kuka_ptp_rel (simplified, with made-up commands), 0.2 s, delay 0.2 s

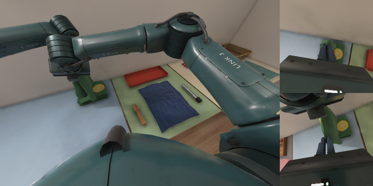R joints 103 -5 -95 85 -117 64 -88, 495 195 252, 59 37 -72, 23 -93 -28, 7. L joints 103 32 -98 84 -117 88 62, 625 228 253, 50 36 -78, 25 -93 -27, 7. Torso joints 382. Base. Head -12 48. Camera 106 -16 508, 65 -14 -74, -21 -98 0

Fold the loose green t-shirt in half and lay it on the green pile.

R: PTP_REL {A1 -1.25, A2 -3.39, A3 0.10, A4 -5.25, A5 -0.72, A6 -2.18, A7 -0.28}
R: GRIP(6.3)
L: PTP_REL {A1 -0.03, A2 1.46, A3 -1.07, A4 -0.94, A5 -1.04, A6 -1.40, A7 -2.86}
L: GRIP(5.7)
